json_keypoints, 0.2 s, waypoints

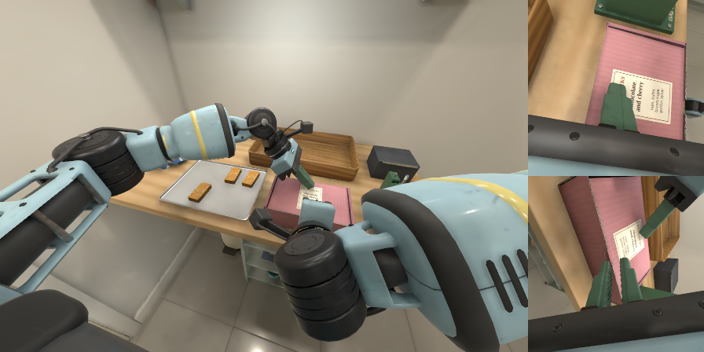R 477 0 93, 81 2 -58, 58 1 81, 12. L 608 11 79, 1 -68 -73, -100 -2 0, 0. Base. Head 17 39. Camera 225 25 402, 74 22 -63, 29 -96 0
{"right": {"points": [379.9, -3.1, 163.1, 468.0, -0.5, 80.1, 486.8, -0.1, 106.3]}, "left": {"points": [606.6, 93.0, 166.8, 598.0, 10.9, 79.1, 618.0, 11.3, 79.1]}, "base": [0.0, 0.0, 0.000], "head": [0.294, 0.686]}

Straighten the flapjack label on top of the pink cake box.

{"right": {"points": [374.1, -3.7, 162.4, 462.0, -1.3, 79.1, 480.9, -0.9, 105.3]}, "left": {"points": [607.0, 92.4, 163.4, 597.9, 10.8, 75.2, 618.3, 11.2, 75.1]}}
